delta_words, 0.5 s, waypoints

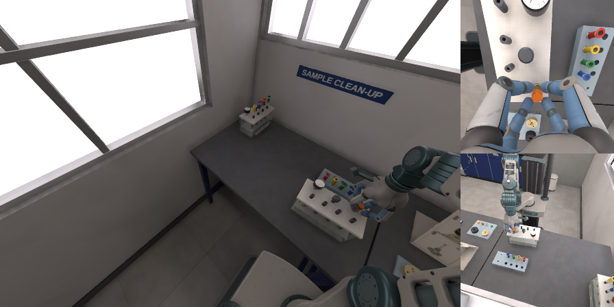R 482 556 224, 0 100 0, 100 0 9, 27, tips 0 -22 156, 22 0 157, 0 24 157, -24 0 157. Base. Camera 734, 0 76 65, 100 0 0

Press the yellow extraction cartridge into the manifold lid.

R right 1 up 21 away 4 tipaway 0 open 4t500497501i503500501m500501500r499500500 B500500500
